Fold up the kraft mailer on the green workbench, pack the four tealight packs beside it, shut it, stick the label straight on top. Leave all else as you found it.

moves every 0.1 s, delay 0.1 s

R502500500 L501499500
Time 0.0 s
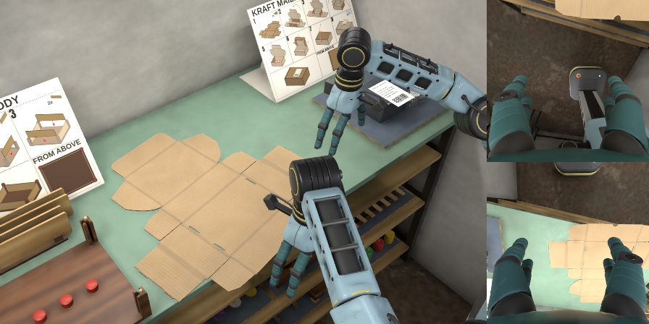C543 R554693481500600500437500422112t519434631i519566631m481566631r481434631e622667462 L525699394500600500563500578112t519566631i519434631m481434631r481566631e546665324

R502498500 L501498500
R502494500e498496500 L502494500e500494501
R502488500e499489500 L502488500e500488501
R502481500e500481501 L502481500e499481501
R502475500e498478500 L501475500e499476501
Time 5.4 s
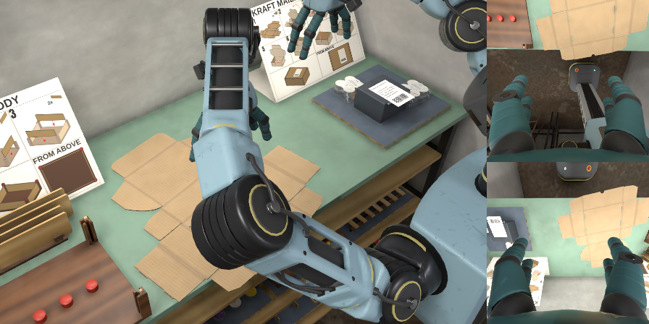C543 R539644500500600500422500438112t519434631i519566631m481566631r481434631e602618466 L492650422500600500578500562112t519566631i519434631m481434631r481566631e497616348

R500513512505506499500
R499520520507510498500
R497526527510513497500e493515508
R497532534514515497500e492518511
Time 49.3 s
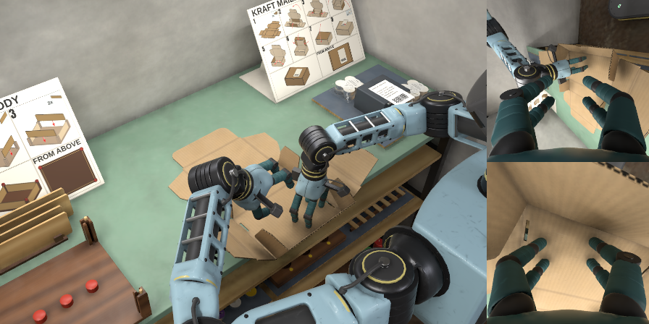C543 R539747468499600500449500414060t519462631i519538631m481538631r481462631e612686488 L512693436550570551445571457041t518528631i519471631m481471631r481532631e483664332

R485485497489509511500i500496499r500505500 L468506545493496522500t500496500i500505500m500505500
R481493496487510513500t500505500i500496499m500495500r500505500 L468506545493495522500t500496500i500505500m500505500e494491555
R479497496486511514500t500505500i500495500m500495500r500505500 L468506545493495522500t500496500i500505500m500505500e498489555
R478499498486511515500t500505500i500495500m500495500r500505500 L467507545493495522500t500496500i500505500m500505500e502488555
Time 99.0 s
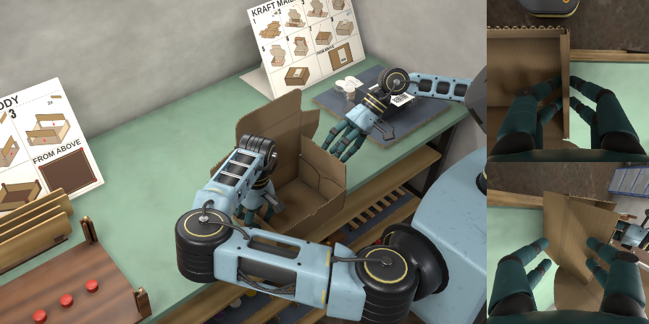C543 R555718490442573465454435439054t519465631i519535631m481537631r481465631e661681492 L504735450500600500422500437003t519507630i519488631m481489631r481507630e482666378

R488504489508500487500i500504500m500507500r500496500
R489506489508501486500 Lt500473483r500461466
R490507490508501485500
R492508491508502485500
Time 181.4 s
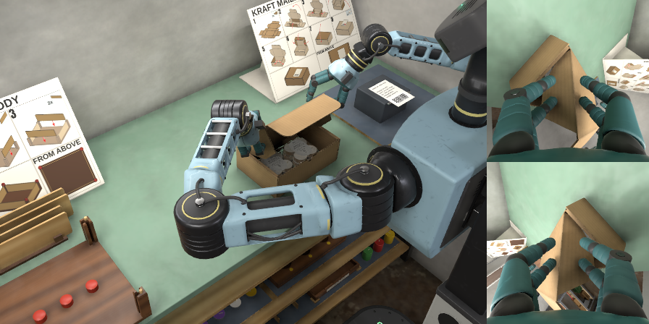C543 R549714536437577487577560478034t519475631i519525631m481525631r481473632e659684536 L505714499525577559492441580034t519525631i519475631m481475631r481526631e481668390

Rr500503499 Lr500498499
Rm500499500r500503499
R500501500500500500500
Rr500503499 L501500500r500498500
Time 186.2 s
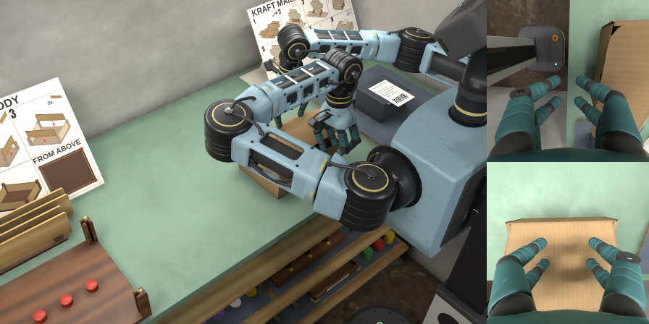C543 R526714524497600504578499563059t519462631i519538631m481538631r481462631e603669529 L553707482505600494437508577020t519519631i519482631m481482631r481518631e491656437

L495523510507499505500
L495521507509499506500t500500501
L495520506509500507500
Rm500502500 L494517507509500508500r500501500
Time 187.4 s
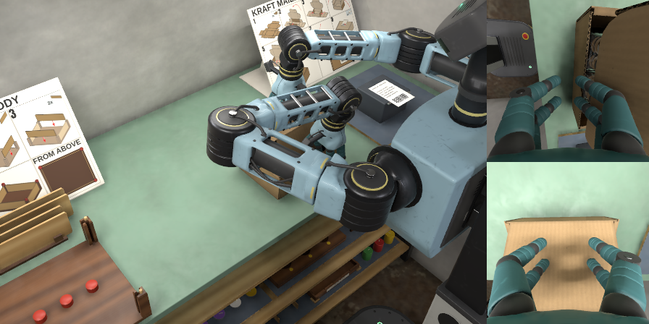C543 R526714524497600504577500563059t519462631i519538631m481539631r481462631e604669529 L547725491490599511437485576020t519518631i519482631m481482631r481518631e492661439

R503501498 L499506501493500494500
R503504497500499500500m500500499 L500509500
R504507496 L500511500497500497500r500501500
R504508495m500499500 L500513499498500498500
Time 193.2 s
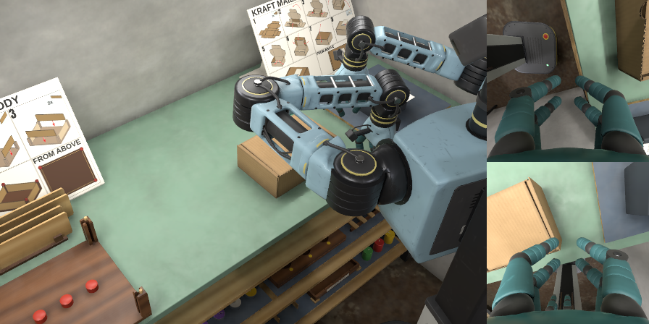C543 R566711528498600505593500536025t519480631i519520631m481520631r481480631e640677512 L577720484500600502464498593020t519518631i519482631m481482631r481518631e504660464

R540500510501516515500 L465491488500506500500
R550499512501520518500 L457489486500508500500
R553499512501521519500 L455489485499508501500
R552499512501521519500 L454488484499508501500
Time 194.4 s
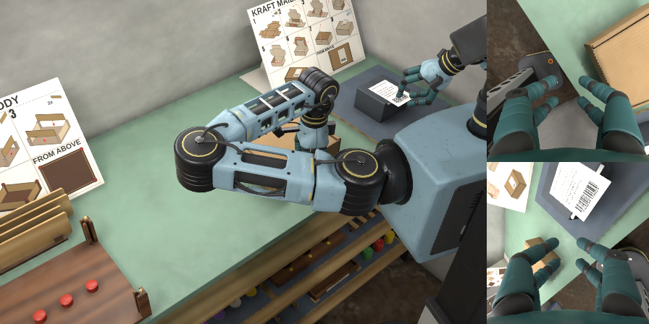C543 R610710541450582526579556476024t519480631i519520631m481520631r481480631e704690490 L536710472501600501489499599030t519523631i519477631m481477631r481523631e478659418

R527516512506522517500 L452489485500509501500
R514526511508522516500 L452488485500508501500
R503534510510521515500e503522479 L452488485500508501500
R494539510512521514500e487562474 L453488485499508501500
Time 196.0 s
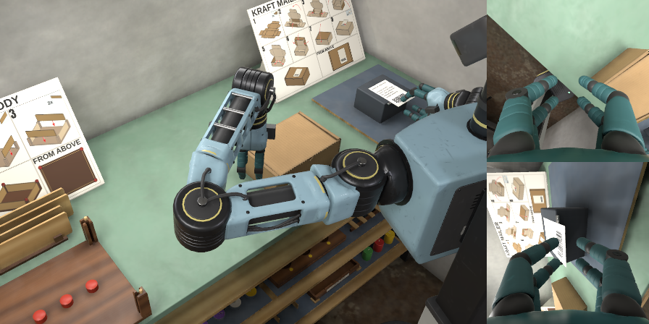C543 R619728555447550569530587460024t519480631i519520631m481520631r481480631e709702470 L502702461500600500510500600030t519523631i519477631m481477631r481523631e480661389

R497500504
hold
hold
hold
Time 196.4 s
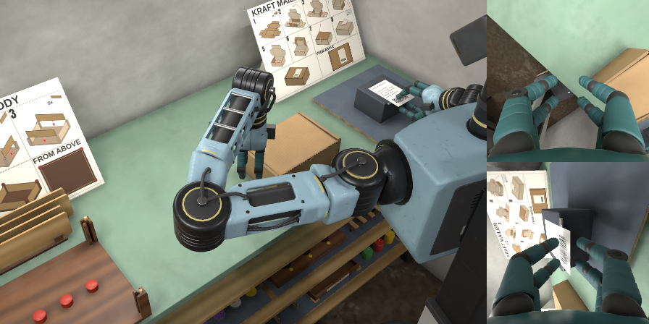C543 R618729558447550569530587460024t519480631i519520631m481520631r481480631e707703473 L502702461500600500510500600030t519523631i519477631m481477631r481523631e480661389

Rt500506500i500495500m500495500r500506500
hold
Rt500506500i500495500m500495500r500506500
Rt500506500i500495500m500495500r500506500
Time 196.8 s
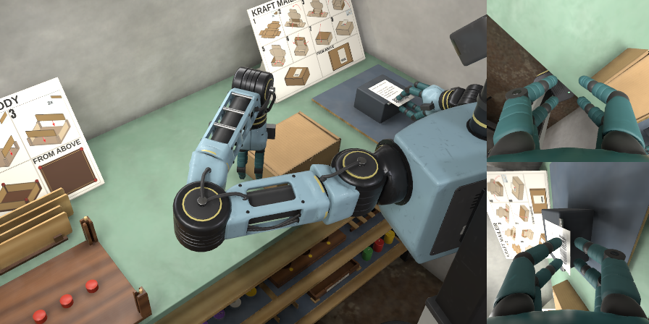C543 R618729558447550569530587460016t519485631i519517631m481516631r481484631e707703473 L502702461500600500510500600030t519523631i519477631m481477631r481523631e480661389

Rt500506500i500495500m500495500r500506500
Rt500506500i500495500m500495500r500506500
Rt500506500i500495500m500495500r500506500
Rt500501500i500495500m500495500r500506500
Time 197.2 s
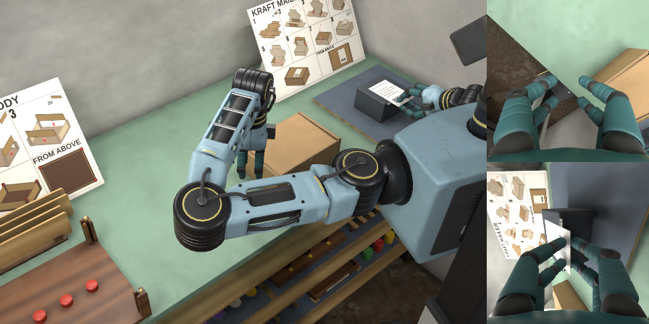C543 R618729558447550569530587461004t519491632i519511631m481511631r481491632e707703473 L502702461500600500510500600030t519523631i519477631m481477631r481523631e480661389

Rt500500499i500495500m500495500r500501499
Rt500502499i500497500m500497500r500503499
Rt500508497i500495497m500494497r500509496
Rt500512495i500490494m500489494r500516492
Rt500513494i500485491m500485491r500520490
Ri500485492m500485492r500518491
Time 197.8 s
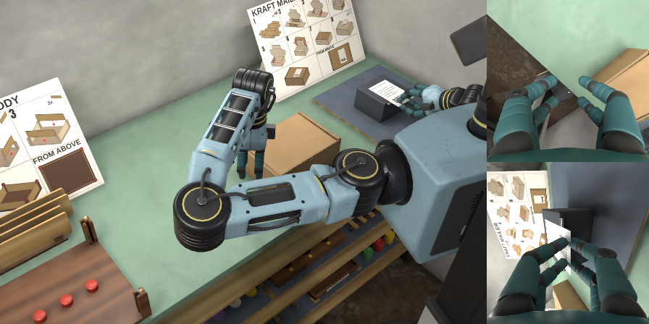C543 R617729558447550569530587461000t519493631i519508631m481507631r481493631e707703473 L502702461500600500510500600030t519523631i519477631m481477631r481523631e480661389

R501497499
R501489499
R501477499r500516492
R502464498
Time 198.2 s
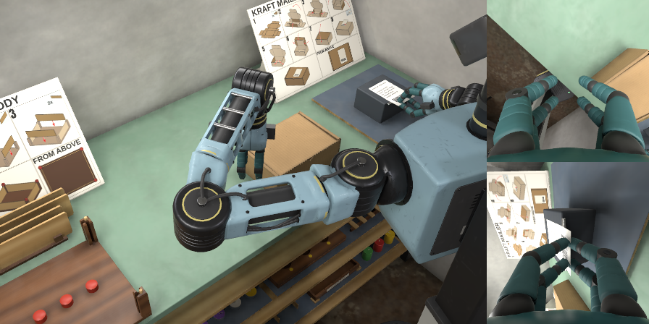C543 R617727558447549569530587461000t519494631i519507630m481507631r481494631e707703473 L502702461500600500510500600030t519523631i519477631m481477631r481523631e480661389

R503453496
R503448495e508478514
R502455497
R501471499
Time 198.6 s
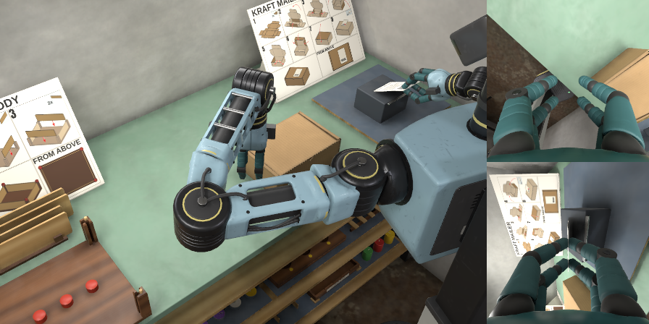C543 R618713558447550569530587460000t519495630i519506630m481506630r481495631e709697476 L502702461500600500510500600030t519523631i519477631m481477631r481523631e480661389

R500488499500500500500
R500497499
hold
hold
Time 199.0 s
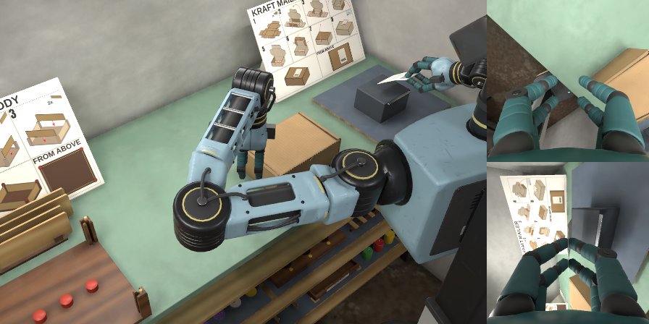C543 R618706557447550569530587460000t519495630i519506630m481506630r481495631e710694479 L502702461500600500510500600030t519523631i519477631m481477631r481523631e480661389

R483500489
R464501479
R450500471
R447500470500499500500
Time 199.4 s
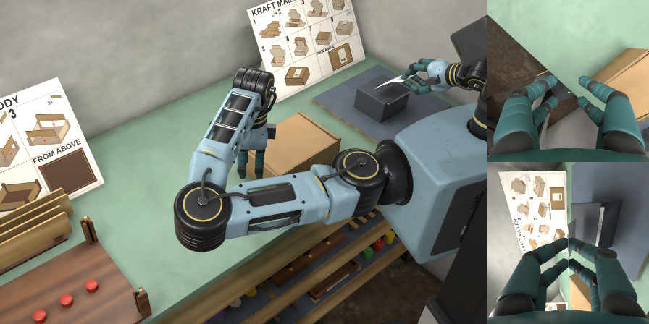C543 R615706556447550569530587460000t519495630i519506630m481506630r481495631e706699480 L502702461500600500510500600030t519523631i519477631m481477631r481523631e480661389

R450500470
R451499471e466508523
R455499473500498501500e485466545
R462500477e496430560
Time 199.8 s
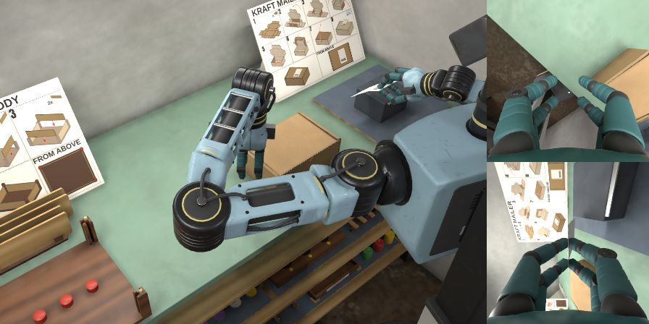C543 R594706544447550568531587460000t519495630i519506630m481506630r481495631e691709486 L502702461500600500510500600030t519523631i519477631m481477631r481523631e480661389

R471502482e494418558
R473503483499500500500e480426548
R466502479t500509496e461444538
R458502474e448462530
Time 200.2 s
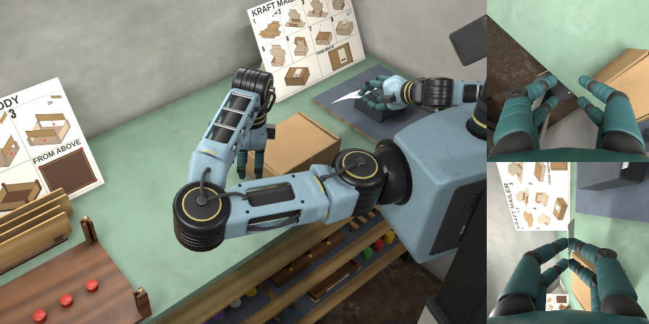C543 R581707537446549568530587462000t519495630i519506630m481506630r481495631e687685505 L502702461500600500510500600030t519523631i519477631m481477631r481523631e480661389

R452501471499499499500e439480521
R449501470e436494513
R448501470e436501506
R449500469e437503500
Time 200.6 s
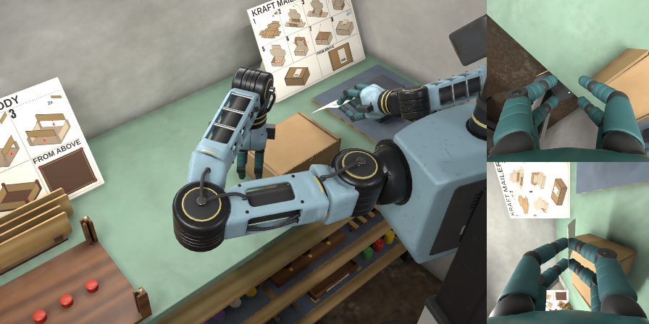C543 R564707527446550568531587461000t519495631i519506630m481506630r481495631e666676514 L502702461500600500510500600030t519523631i519477631m481477631r481523631e480661389

R449501468e436494496
R449501468500499500500e436479493
R449501469e438470489
R456500473e447470486
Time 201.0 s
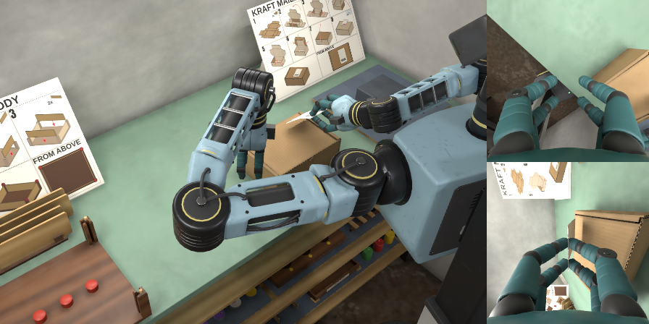C543 R545708517446550568531587461000t519495631i519506630m481506630r481495631e643674514 L502702461500600500510500600030t519523631i519477631m481477631r481523631e480661389

R473499483e467481489
R490499492499499501500e487491495
Re499497500 L502499500
hold
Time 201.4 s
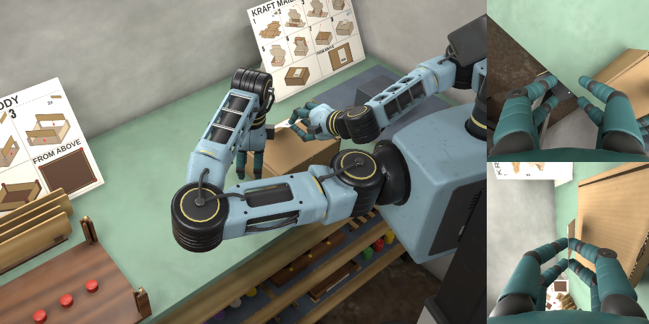C543 R533708510446550568532587462000t519495631i519506630m481506630r481495631e629666510 L502702461500600500510500600030t519523631i519477631m481477631r481523631e480661389

hold
hold
R501504500 L500501518501509501500t500499500i500502500m500503500r500498500
R503509501e498497499 L500502536501518502500t500495499i500508498m500508498r500492498
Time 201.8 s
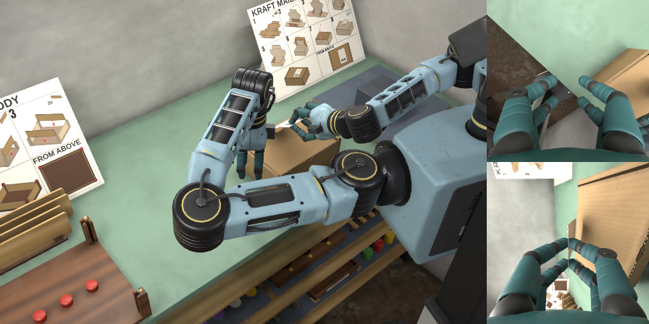C543 R533708510445550567531587461000t519495631i519506630m481506630r481495631e629666510 L502702461500600500510500600030t519523631i519477631m481477631r481523631e480662389

R503514502e497492499 L500504551501524503500t500498500i500503499m500504499r500497499
R502516503e493488497 L499504554502525504500t500494498i500509497m500509497r500491497e495492550
R502516500e492490496 L499504553503526504500t500500501i500498501m500498501r500502501
R503515496e492495496 L499502552503526504500t500501501
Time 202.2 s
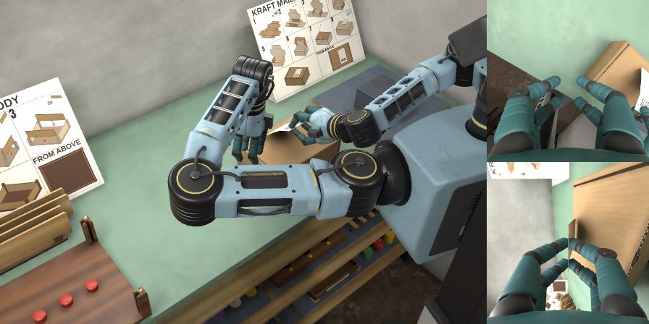C543 R534712510445550567531587461000t519495631i519506630m481506630r481495631e628664510 L501703474498600501530500595022t519520630i519482630m481482630r481518630e478660404

R505515494499500499500 L499503552503526504500r500504502
R506516493 L500504553503525504500
R506516494498500498500m500485492 L504506554503524503500
R506515494498500498500 L510509553503521503500
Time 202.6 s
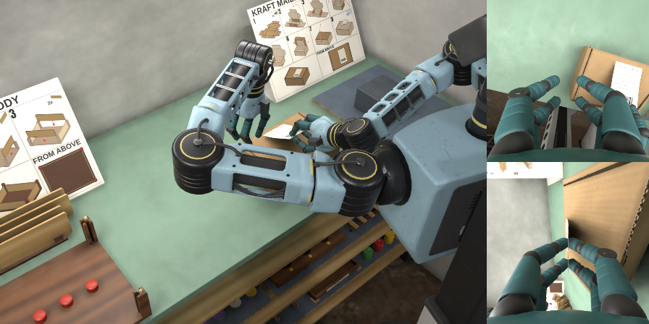C543 R534718509445550567532587461000t519495631i519506630m481506630r481495631e626663509 L500705493495600504558500581023t519520631i519480631m481481631r481520631e478658421

R504510496 L520512548503516502500
L529515543502510502500
L536518537
L539520534
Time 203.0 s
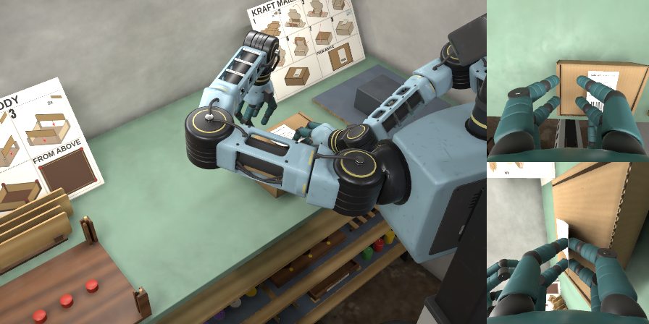C543 R536723508446553566533585459000t519495631i519506630m481506630r481495631e626665508 L504708511494600507576500565024t519520631i519480631m481480631r481520631e483658437

L537522529
L532524525
L522527515
L512528507
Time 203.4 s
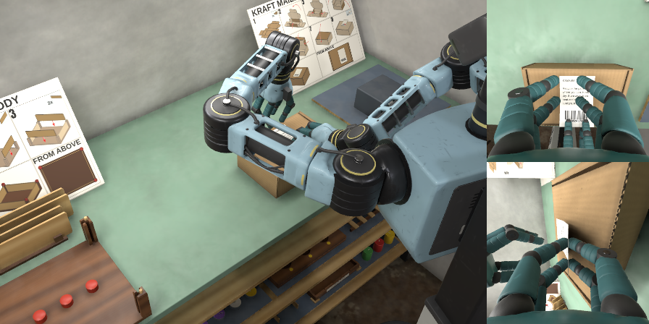C543 R536723508446553566533585459000t519495631i519506630m481506630r481495631e626665508 L517716523493600507577501563024t519520631i519480631m481480631r481520631e491661450

L505528501
L501524500
L501516500
hold
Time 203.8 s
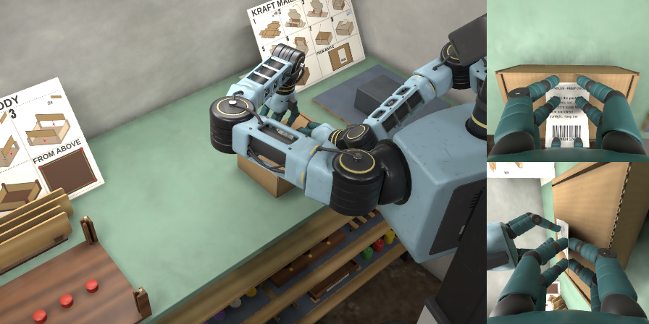C543 R536723508446553566533585459000t519495631i519506630m481506630r481495631e626665508 L521727526493600507577500563024t519520631i519480631m481480631r481520631e493665453

L501507500
hold
hold
Rt500505498i500493497m500492496r500508496
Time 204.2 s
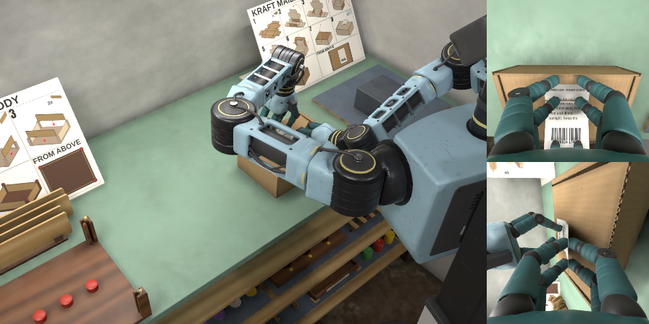C543 R536723508446553566533585459000t519495631i519506630m481506630r481495631e626665508 L521727526494600508577500563024t519520631i519480631m481480631r481519631e493665453

Rt500499500i500501500m500501500r500500499 Lr500501501
Rt500498500i500502500m500502500r500498500
Rt500496500i500504500m500504500r500496500 Lr500502501
Rt500489500i500511500m500511500r500488500
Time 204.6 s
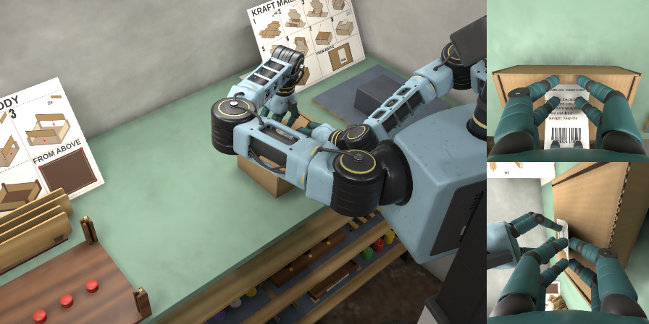C543 R536723508446553566533585459000t519493631i519508630m481507630r481493631e626666508 L521727526494600507577500563024t519520631i519480631m481480631r481519631e493665453

Rt500487500i500513500m500516500r500487500
Ri500509501m500516500
Rm500512500 Lm500500501
Lr500502502
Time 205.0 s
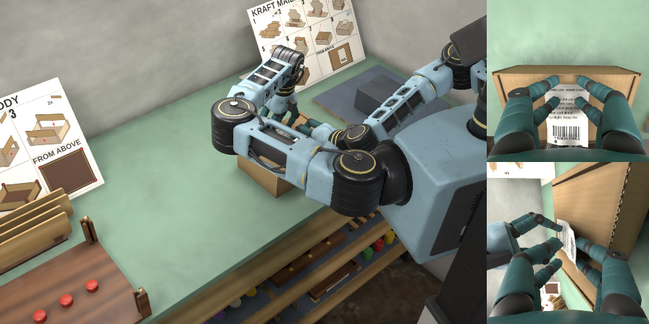C543 R536723508446552566533585459022t519481631i519519630m481522631r481482631e626666508 L521727526494600507577500563024t519520631i519480631m481480631r481519631e493665453

Lr500503502
Rm500502499 Lm500501502
Rm500500499
Rm500499500
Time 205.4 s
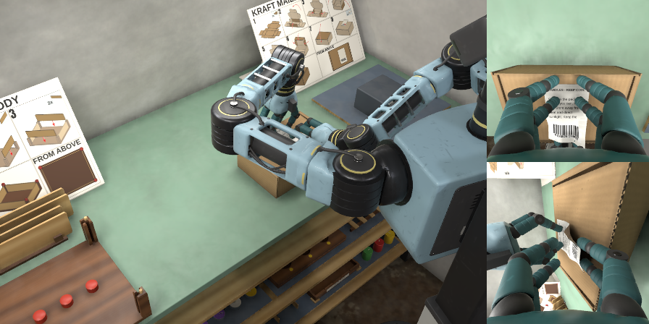C543 R536723508446552566533585460025t519479631i519521631m481527631r481480631e626666508 L521727526494600507577500563024t519520631i519480631m481480631r481519631e493665453

R501500499499500500500m500498500
Rm500498500 Lr500503501
Rm500497500 Lm500500501
R503499497
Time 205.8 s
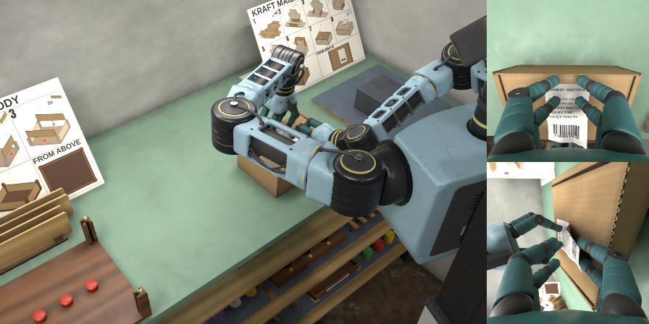C543 R536723508447553566533585459025t519479631i519521631m481525631r481480631e626666508 L521727526494600507578500563024t519520631i519480631m481480631r481520631e493665453

R506499493499500499500m500497500
R509499489498500498500m500498500
R512499486497499497500
R512498487495500496500m500499500 Lr500504501
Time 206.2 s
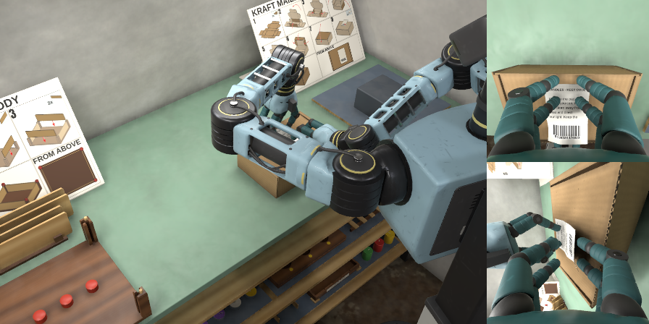C543 R537723507447554566534584458025t519479631i519521631m481522631r481480631e626666509 L521727526494600507578500563024t519520631i519480631m481480631r481520631e493665453

R512497487491500493500
R512495486486500489500
R513493485483500486500 Lm500499500
R513492485481500485500
